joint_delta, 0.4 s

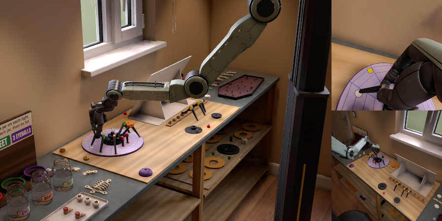R joints 0 32 58 -28 -65 58, 773 -66 86, 5 5 -100, 64 -76 0, 0, tips 20 44 148, 22 67 150, 8 54 76, -13 52 67. Torso joints 723. Base. Camera 281 1857 979, 9 -92 -37, -100 -9 1

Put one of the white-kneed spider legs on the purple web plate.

R475504465434513537501t500508498i501491497m500499500r500500500 B500500500
